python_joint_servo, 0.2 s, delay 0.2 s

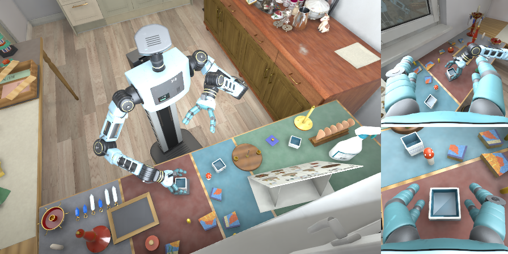R joints 10 50 -16 110 74 -62 57, 498 -203 79, 39 57 -72, 82 -57 0, 92, tips 19 -54 131, 19 54 131, -19 50 132, -19 -50 132. L joints 59 25 -34 129 -118 79 -73, 437 -31 404, 48 -77 -42, -86 -51 -5, 112, tips 19 66 131, 19 -66 131, -19 -66 131, -19 66 131. Torso joints 739. Base. Camera 891 -331 1233, -47 27 -84, 58 81 -7
right.servo_j([0.169, 0.871, -0.284, 1.918, 1.295, -1.080, 0.989])
right.gripper.move(0.092)
right.move_thumb(0.019, -0.054, 0.131)
right.move_index(0.019, 0.054, 0.131)
right.move_middle(-0.019, 0.050, 0.132)
right.move_ring(-0.019, -0.050, 0.132)
left.servo_j([1.026, 0.443, -0.585, 2.257, -2.060, 1.382, -1.267])
left.gripper.move(0.112)
left.move_thumb(0.019, 0.066, 0.131)
left.move_index(0.019, -0.066, 0.131)
left.move_middle(-0.019, -0.066, 0.131)
left.move_ring(-0.019, 0.066, 0.131)
torso.move(0.739)
base.move(0.000, 0.000, 0.000)

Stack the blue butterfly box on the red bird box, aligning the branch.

right.servo_j([0.172, 0.878, -0.278, 1.930, 1.300, -1.088, 0.999])
right.gripper.move(0.084)
right.move_thumb(0.019, -0.049, 0.131)
right.move_index(0.019, 0.050, 0.131)
right.move_middle(-0.019, 0.049, 0.131)
right.move_ring(-0.019, -0.049, 0.131)
left.servo_j([1.001, 0.493, -0.543, 2.300, -2.025, 1.402, -1.260])
